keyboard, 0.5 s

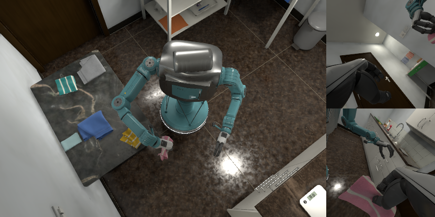R -20 1492 334, 1 100 0, 98 -1 -22, 4, tips 15 30 124, 21 48 125, 4 49 125. L 283 1518 302, -32 51 -80, 19 86 47, 40, tips 15 -19 125, 21 -74 126, 4 -75 125. Base. Camera 2409, -3 93 37, 100 3 0

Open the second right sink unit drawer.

R> x4 L> x1 B 15 4 3.5
